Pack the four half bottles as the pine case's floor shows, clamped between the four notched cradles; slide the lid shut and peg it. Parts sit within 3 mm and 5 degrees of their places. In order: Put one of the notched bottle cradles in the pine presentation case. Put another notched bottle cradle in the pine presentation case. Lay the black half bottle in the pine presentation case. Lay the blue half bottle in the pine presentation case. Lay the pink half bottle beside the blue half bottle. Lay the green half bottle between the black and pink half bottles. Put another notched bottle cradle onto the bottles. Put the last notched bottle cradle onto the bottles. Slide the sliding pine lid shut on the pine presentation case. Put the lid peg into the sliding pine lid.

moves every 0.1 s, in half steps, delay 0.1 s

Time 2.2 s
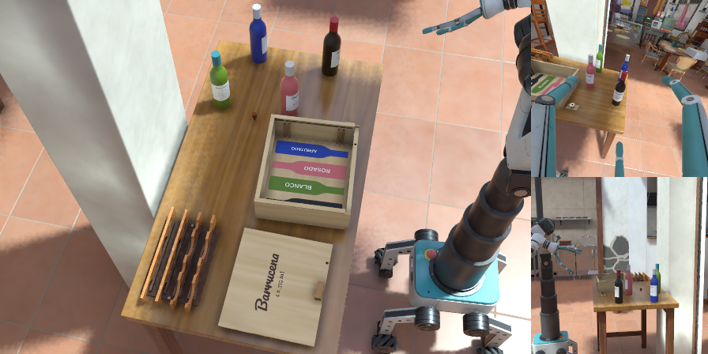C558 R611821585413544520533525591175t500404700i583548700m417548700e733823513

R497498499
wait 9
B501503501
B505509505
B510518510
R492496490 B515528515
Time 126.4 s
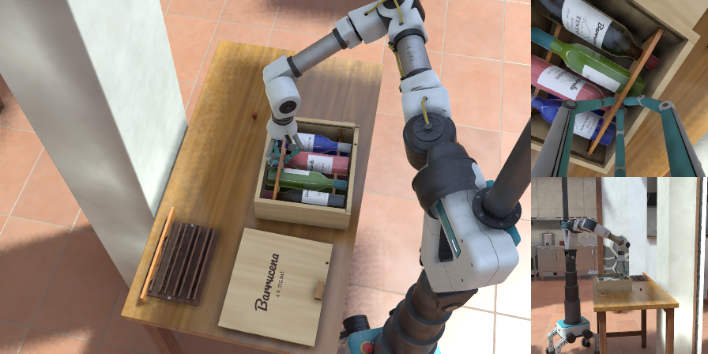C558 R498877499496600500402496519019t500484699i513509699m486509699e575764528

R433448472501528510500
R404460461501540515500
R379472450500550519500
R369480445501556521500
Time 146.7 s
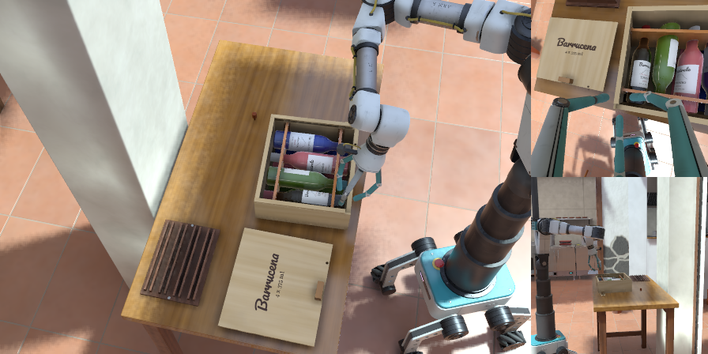C558 R542863453469594483539528588045t500471699i525514699m475515699e565779552

R483514407515422514500
R480518403519422512500
R476522405523424511500
R474524405527424510500
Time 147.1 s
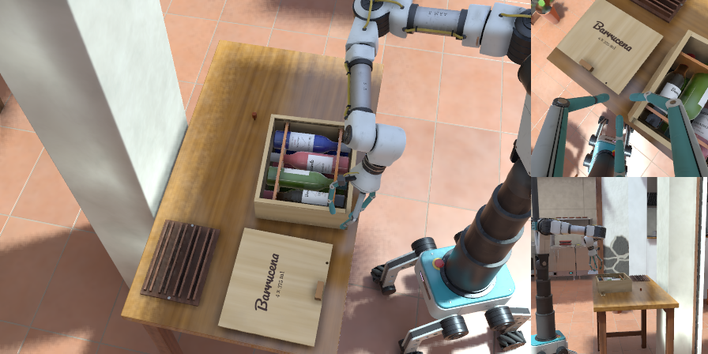C558 R539866438471594480496520598045t500471699i525514699m475515699e559778539

R472526406529426509500
R473530408530426509500
R471530410533428510500
R472532412537428509500
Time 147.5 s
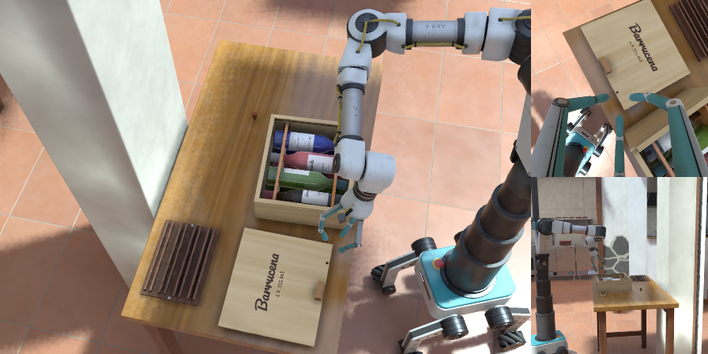C558 R534872423474595485456502590045t500471699i525514699m475515699e554778520

R471530417539430510500
R473530421539432510500
R475528426537434509500
R477526434537438509500
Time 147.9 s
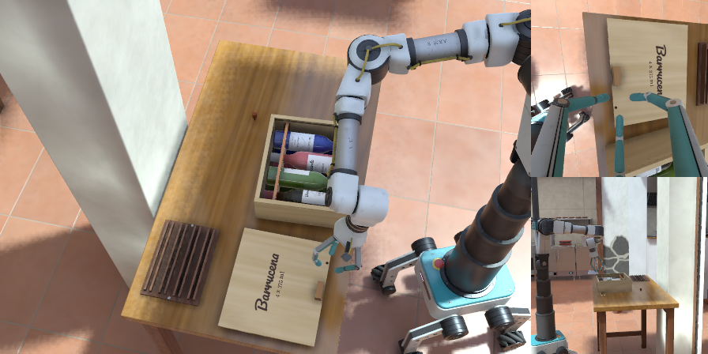C558 R529877411474596496426482565045t500471699i525514699m475515699e554778498

R478524442534442507500
R481522450532446508500
R486520458528454507500
R488514466522462507500
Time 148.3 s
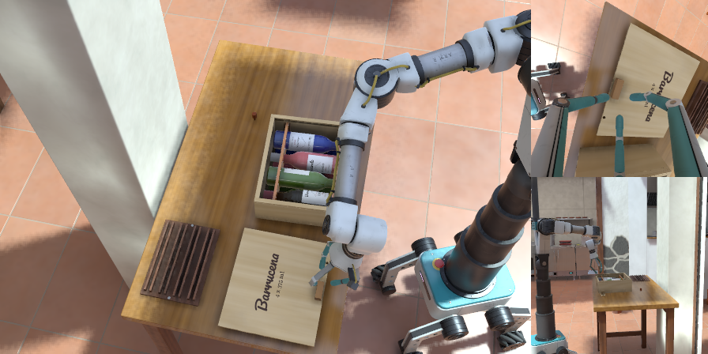C558 R525881403470595505411470535045t500471699i525514699m475515699e557779482

R492510475515472506500
R497504484510484503500
hold
hold
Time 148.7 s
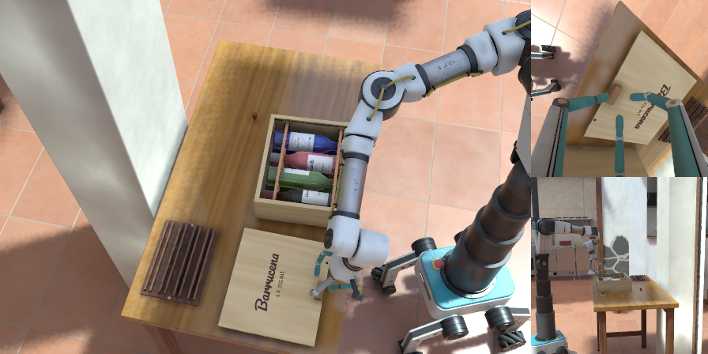C558 R524882400467594508408466521045t500471699i525514699m475515699e559780476

R502498499
hold
R502500499
R500506500
R501516502
R499528503499498503500
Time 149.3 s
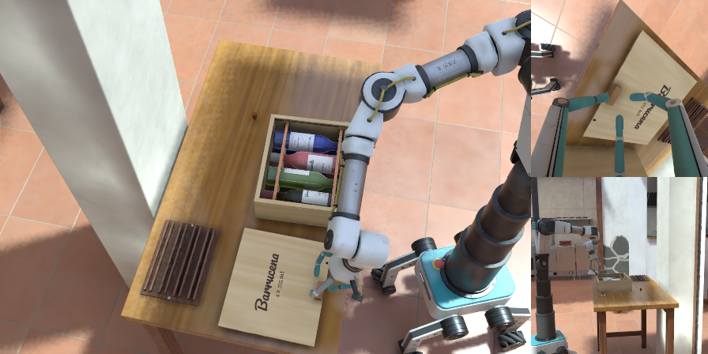C558 R524884400467594508408466521045t500471699i525514699m475515699e559780476

R497536503
R494540502
R494538502
R497530499
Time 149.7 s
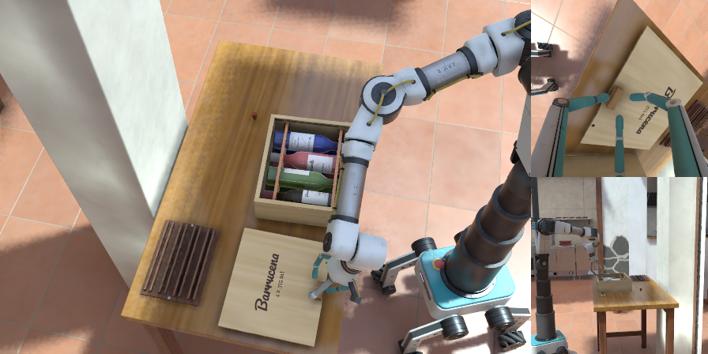C558 R523890401466594507408466521045t500471699i525514699m475515699e560784476

R498522501
R500512500
hold
hold
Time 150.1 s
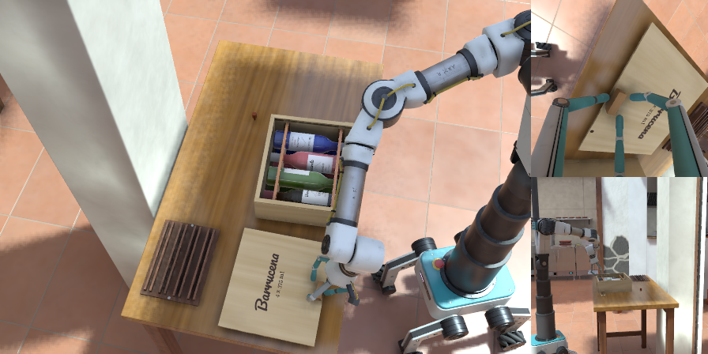C558 R522893401466594507408465521045t500471699i525514699m475515699e560786475

Rt500503500i498499500m502499500
Rt500505500i496498500m503498500
Rm503498500
Rt500499500i496498500m503498500
Ri496497500m503498500
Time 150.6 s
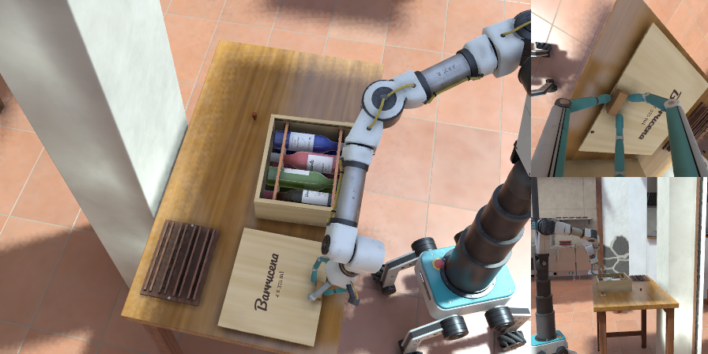C558 R522893401466594507408465521037t500475699i521513699m478513699e560786476

Ri496497500m503498500
Ri496498500m503498500
Ri496498500m503498501
Ri496498500m503498501
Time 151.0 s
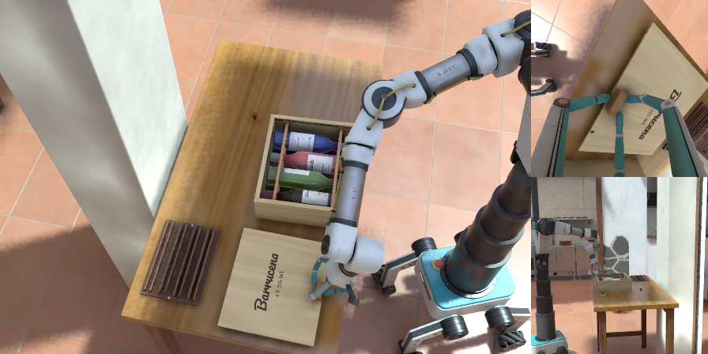C558 R522893401466594507408465521033t500472700i517510699m482510699e560786476

Ri496498500m504498500
Ri496498500m505497500
Ri496497500m505497500
Ri496497500m505497500
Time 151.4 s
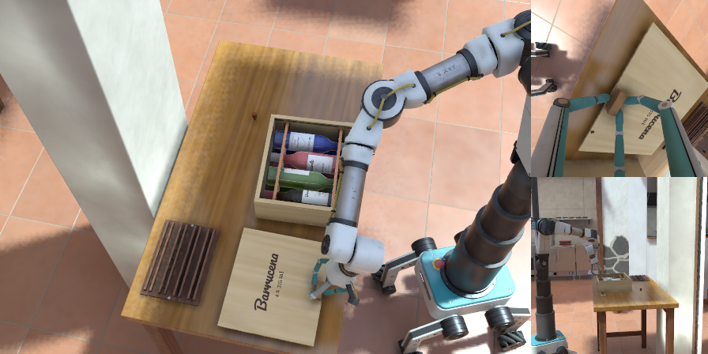C558 R522893401466594507408465521026t500472700i512508700m486508700e560786476

Ri496497500m505497500
Ri495497500m505497500
Ri495497500m505497500
Ri495496499m506496499
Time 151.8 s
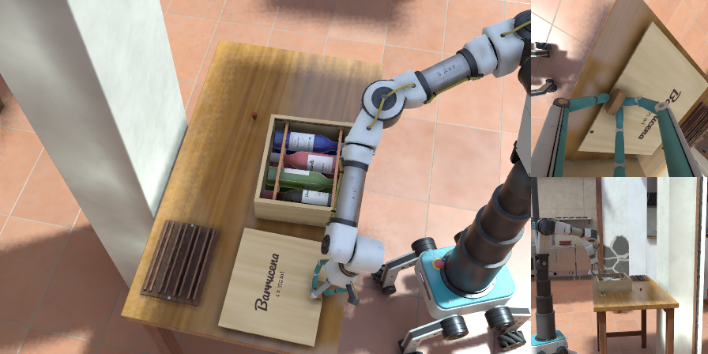C558 R522893401466594507408465521019t500471700i508505700m492505700e560786476

Ri498498499m502498499
Rt500508498i491494495m509494495
Rt500509498m509494495
Ri491494496m509494496
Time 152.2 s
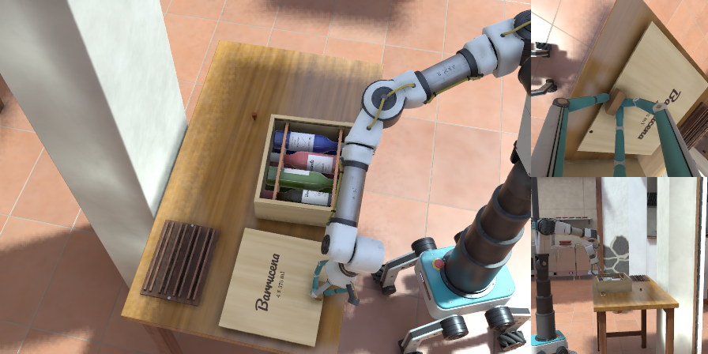C558 R522893401466594507408466521013t500474699i505504699m495504699e560786476

Rt500507499i490494496m510494496
Rt500508498i489493495m511493495
Rt500509498i488492494m512492494
Rt500510498i486491494m514491494
Rt500511497i485490493m515491493
Rt500512497i484490492m516490492
Rt500513496i483489491m517489491
Rt500515496i481488490m519488490
Rt500516496i480488490m520488490
Rt500517496i479487489m521487489
Rt500518495i478486488m523486488
Rt500519494i476485487m524485487
Rt500520494i475485486m525485486
Rt500521494i474484486m526484486
Rt500522494i473483485m527483485
R505498496t500523493i472482484m529483484
Rt500524493i470482483m530482483
R508496497t500525492i469481482m531481482
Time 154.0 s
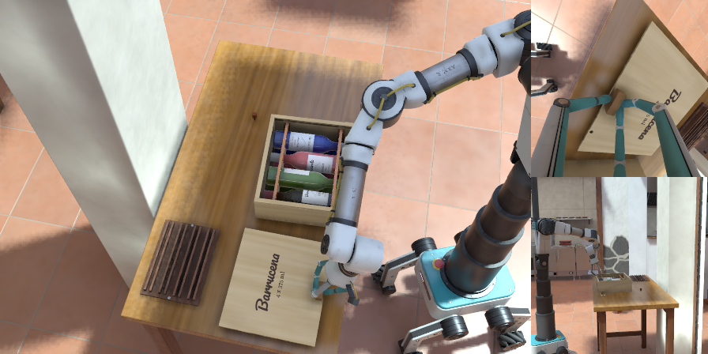C558 R522893401467594507408466521010t500475698i503503699m496503699e560786476

R506496498t500526492i468480481m532481481
Rt500527491i467480480m533480480
Rt500528491i466479479m534479479
Rt500529490i465478478m535479478
Rt500530490i464478477m537478477
Rt500531489i463477476m538477476
Rt500532488i461477474m539477474
R502490499t500534487i460476473m540476473
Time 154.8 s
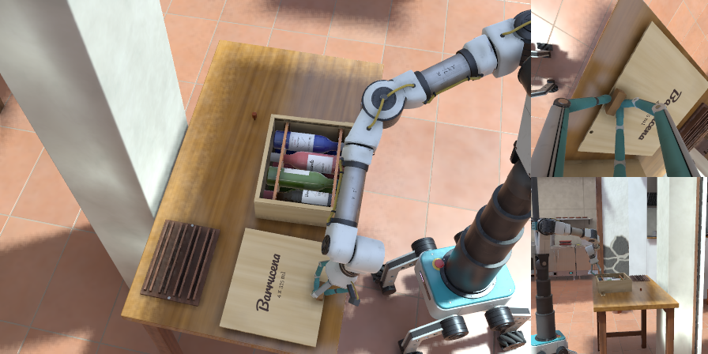C558 R523893401467594507408466521010t500475698i503503699m497503699e560786476

R502480499i459475472m541476472
R504464499t500535486i458475471m542475471
R504450499t500536486i457474470m543474470
R503442497t500537486i456473469m544474469
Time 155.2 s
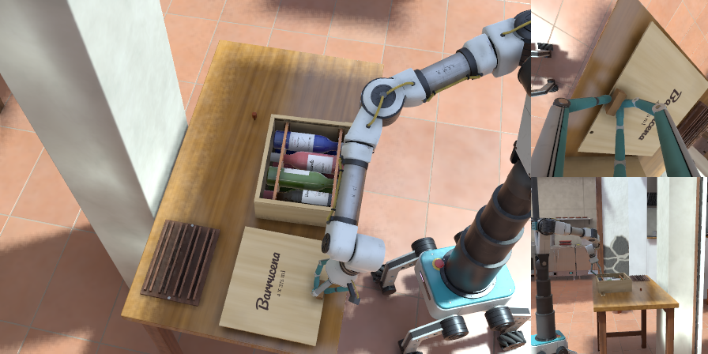C558 R523889401467594507408466521010t500476698i503503699m497503699e560783477

R504446499t500538485i455473468m545473468
R504458499i454472467m546472467
Rt500540483i453472465m546472465
R502488499i453471465m547471465
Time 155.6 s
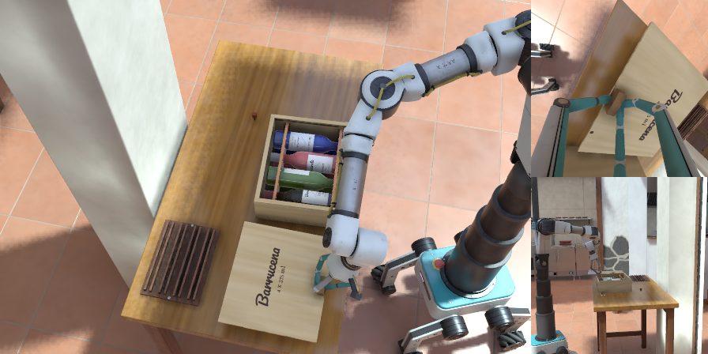C558 R523882401467594507408466521009t500476697i503503699m497503699e558779478

hold
hold
hold
R504474499
R502452499
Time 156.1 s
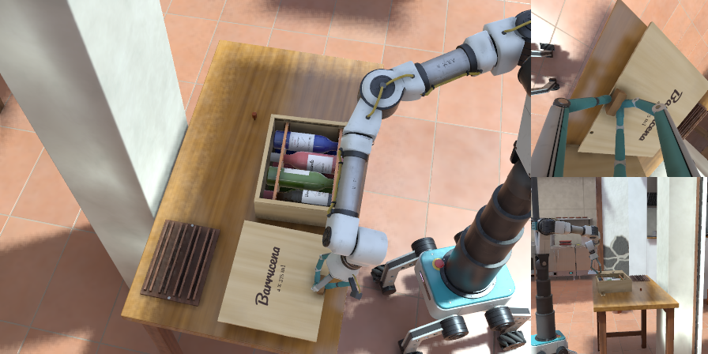C558 R523882401467594507408466521009t500476697i503503699m497503699e558779478

R502422499
R504408499
R504406499
R504418499
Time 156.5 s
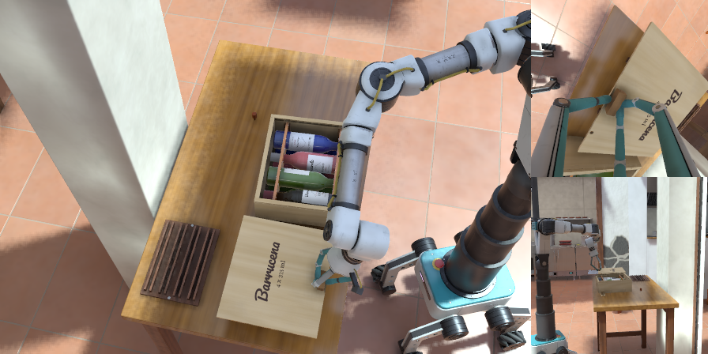C558 R523870401467594507408466521009t500476697i503503699m497503699e557771480

R504444499
hold
hold
hold
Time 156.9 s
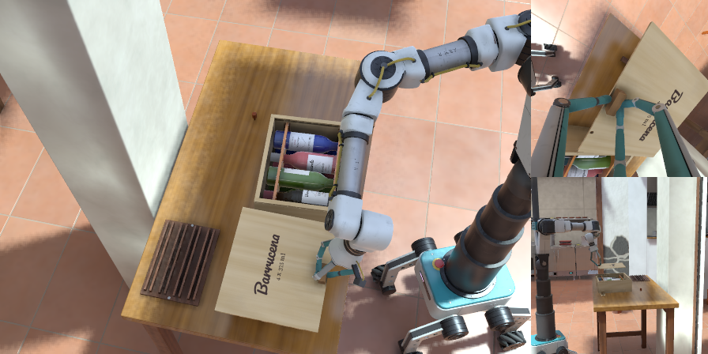C558 R523862401467594507408466521009t500476697i503503699m497503699e557767481

hold
B500499500
B499494503
R502496499 B496483507
